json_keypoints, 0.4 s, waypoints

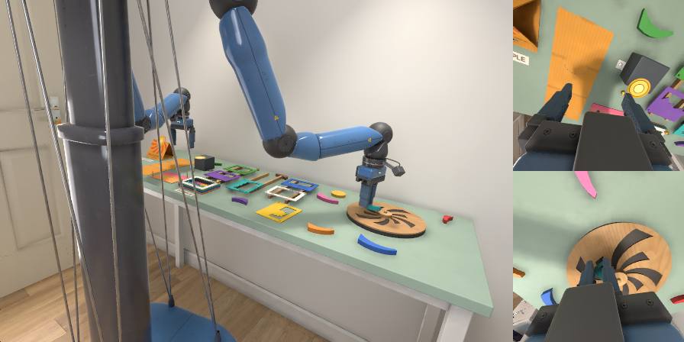R 356 -585 51, 0 1 -100, 88 -47 -1, 17. L 504 251 114, 0 0 -100, 0 -100 0, 94. Base. Camera -563 -552 379, 89 35 -28, 38 -92 6
{"right": {"points": [356.6, -585.7, 171.3, 339.9, -576.0, 51.4, 372.8, -593.4, 51.2]}, "left": {"points": [503.7, 251.1, 233.5, 503.7, 194.1, 113.5, 503.7, 308.1, 113.5]}, "base": [0.0, 0.0, 0.000]}

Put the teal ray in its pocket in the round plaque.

{"right": {"points": [357.1, -584.4, 164.4, 341.7, -576.2, 44.4, 372.2, -592.6, 44.3]}, "left": {"points": [503.6, 251.3, 233.5, 503.6, 194.3, 113.5, 503.6, 308.3, 113.5]}, "base": [0.0, -0.1, 0.000]}
